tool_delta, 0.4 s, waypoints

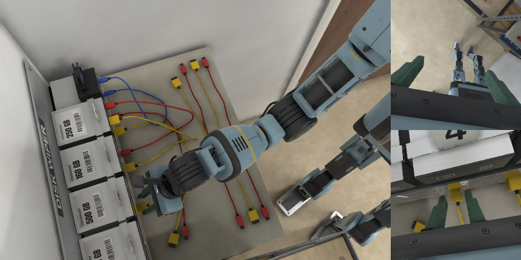R -129 966 168, -55 82 -18, -32 0 95, 33. L 472 645 -75, 0 100 0, -66 0 75, 110. Camera 1030, 0 93 36, 100 0 0

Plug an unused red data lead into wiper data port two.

R501491409510500487491 L500500500
